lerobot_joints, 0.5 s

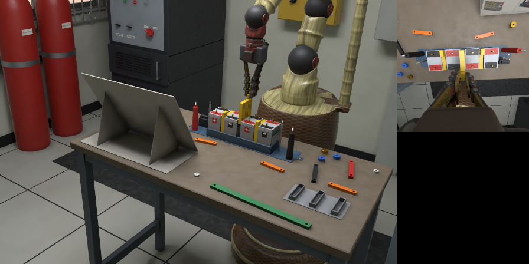R joints 16 -20 28 117 0 54 -10, 397 -102 199, 0 0 -100, -11 -99 0, 12. Torso joints 186. Base. Camera 1799 413 713, -80 -42 -42, -47 88 2
{"j1.pos": 15.9, "j2.pos": -19.5, "j3.pos": 27.8, "j4.pos": 116.7, "j5.pos": 0.0, "j6.pos": 54.1, "j7.pos": -9.9, "grip.pos": 9, "t1.pos": 186.0, "forward.pos": 0.0, "left.pos": 0.0, "turn_left.pos": 0.0}

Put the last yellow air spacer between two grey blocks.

{"j1.pos": 16.1, "j2.pos": -19.1, "j3.pos": 28.7, "j4.pos": 117.1, "j5.pos": 0.2, "j6.pos": 52.2, "j7.pos": -10.1, "grip.pos": 0, "t1.pos": 186.0, "forward.pos": 0.0, "left.pos": 0.1, "turn_left.pos": 0.0}
